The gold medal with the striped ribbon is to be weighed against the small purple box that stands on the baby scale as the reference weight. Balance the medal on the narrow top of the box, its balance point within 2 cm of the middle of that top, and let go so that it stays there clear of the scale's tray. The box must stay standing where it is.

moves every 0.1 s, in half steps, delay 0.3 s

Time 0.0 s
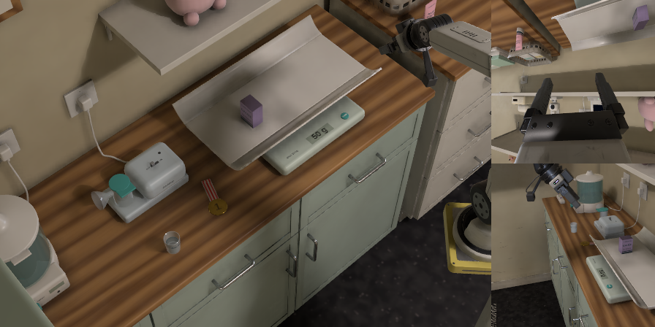C554 R572827563476578558412508453068

hold
R487508493500490494500
R463520483503476486500
R438536473504462476500
R421546466504450470500
R411550461507442466500
R409552459509440467500
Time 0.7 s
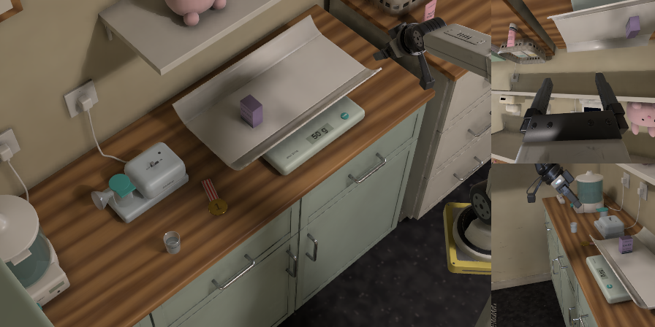C554 R563833559475580554426520436068

R411552459509440467500
R411554461509440469500
R411554461509440469500
R413554461508440471500
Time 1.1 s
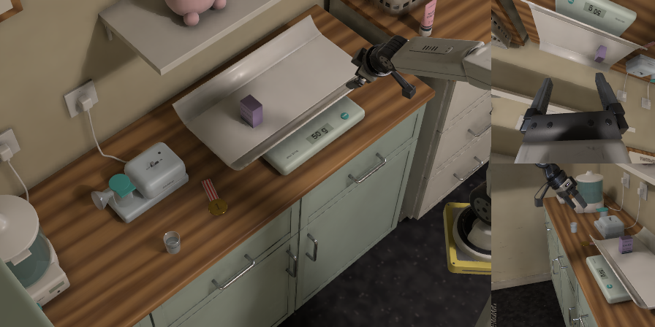C554 R544844550473584548467539414068

R413554461508438471500
R413556461510438471500
R415556461510438473500
R417556461510438473500
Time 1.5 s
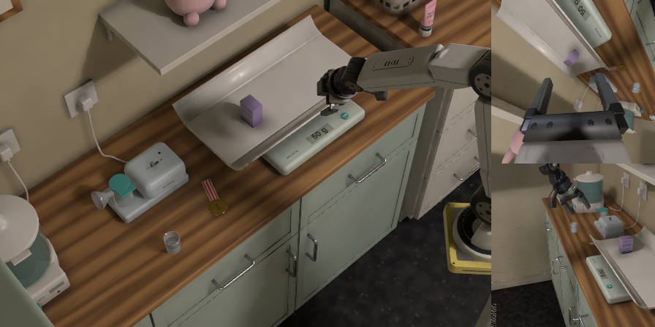C554 R527854543472587542511546412068

R417558461512438473500
R417558463512438473500
R419560463512438475500
R419560463512438475500
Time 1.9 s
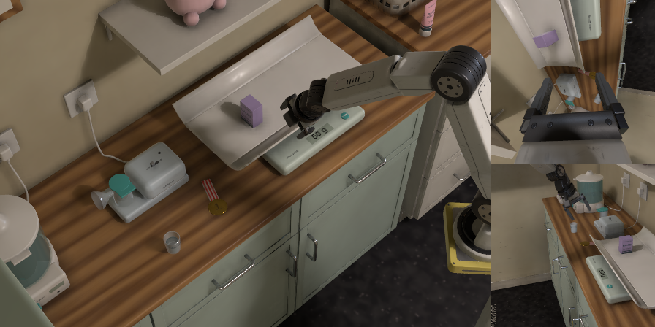C554 R507868534473589536563544437068

R421562466512438475500
R421564466512438475500
R423566466512438477500
R424568466514436477500
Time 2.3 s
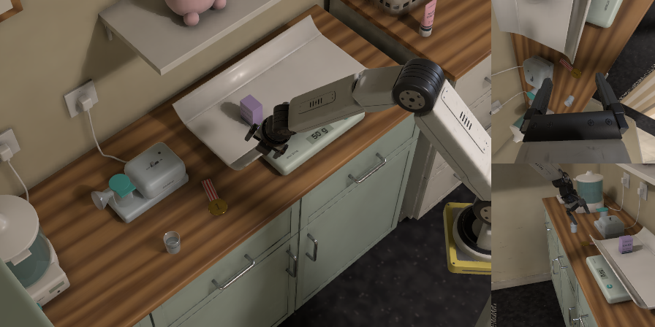C554 R489881526475591532591533477068

R428572468514436477500
R430576470514436477500
R440572473512442479500
R454564478511450483500
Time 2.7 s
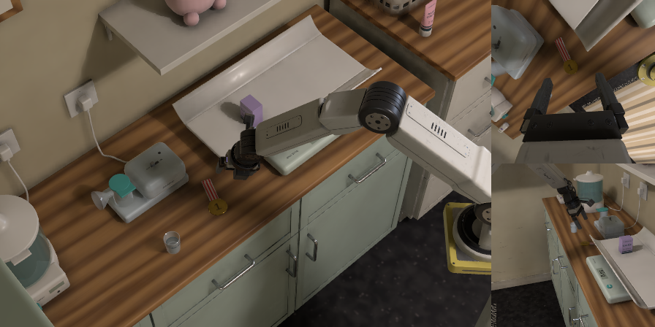C554 R473897519477593530596516524068

R467548485509462487500
R481534492505474490500
R488520495502486496500
R494512498502494498500
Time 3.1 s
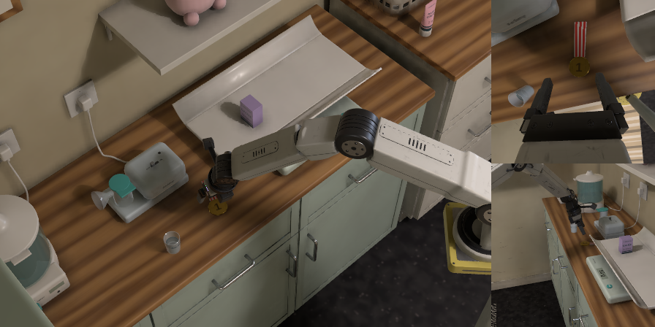C554 R464909515479593529583502555068

hold
R500502500500498500500
hold
hold
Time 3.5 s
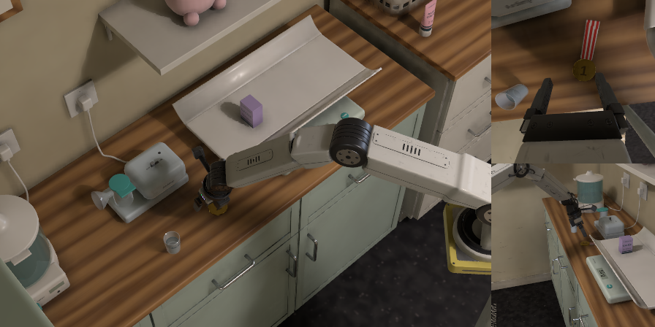C554 R463911514479593529580500559068

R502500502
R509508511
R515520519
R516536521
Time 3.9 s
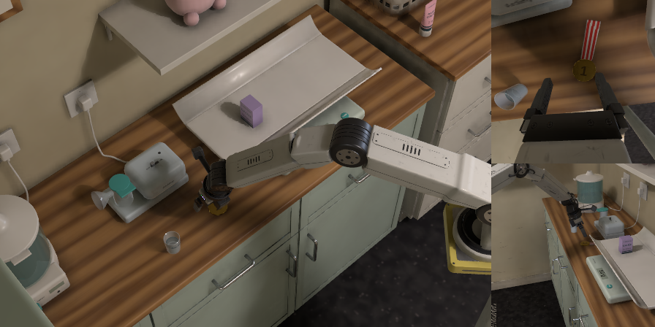C554 R463911515479593529580500560068

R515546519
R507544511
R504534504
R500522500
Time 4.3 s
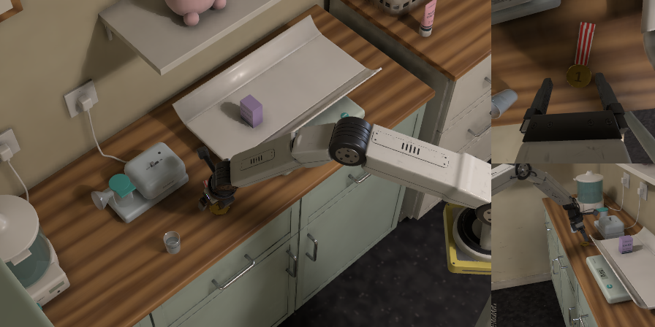C554 R466918518479593529580500560068

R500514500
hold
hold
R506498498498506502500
